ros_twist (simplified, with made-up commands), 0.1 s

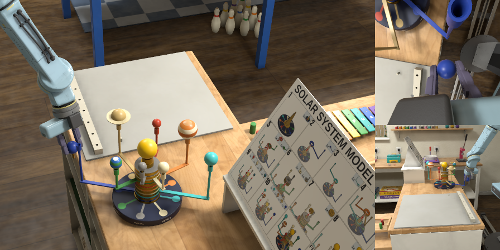R 435 -5 104, 14 -35 -93, -94 -35 -1, 32. Base. Camera 239 -1226 1236, 29 70 -66, 94 -35 4

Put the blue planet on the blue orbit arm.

twist: {linear: {x: -0.107, y: -0.081, z: 0.172}, angular: {x: 0.05, y: -0.05, z: 0.00}}
gripper: {position: 0.000}
cmd_vel: {linear: {x: 0.000, y: 0.000}, angular: {z: 0.00}}
